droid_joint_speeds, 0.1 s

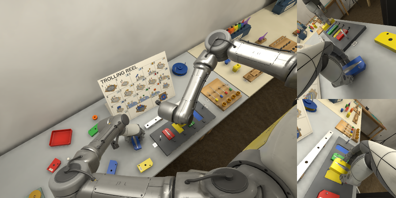R joints 80 15 -104 109 87 -97 -152, 436 -27 94, 0 -1 -100, -9 -100 1, 34, tips 14 25 134, 26 76 135, 7 76 135, -11 47 60. L joints 54 56 -84 97 109 -44 -74, 518 218 20, 0 0 -100, 28 96 0, 35, tips 14 -24 134, 25 -75 135, 7 -75 135, -11 -47 60. Torso joints 866. Base. Camera 157 392 952, 47 -35 -81, -60 -80 -1

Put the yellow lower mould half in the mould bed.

[-0.19, -0.18, -0.24, -0.23, -0.33, 0.12, -0.18, 0.81, -0.010, 0.000, 0.000, 0.000, 0.000, 0.000, 0.000, 0.000, 0.000, 0.000, 0.000, 0.000, 0.00, 0.00, 0.00, 0.00, 0.00, 0.00, 0.00, 0.81, 0.000, 0.000, 0.000, 0.000, 0.000, 0.000, 0.000, 0.000, 0.000, 0.000, 0.000, 0.000, 0.001, 0.000, 0.000, 0.00]
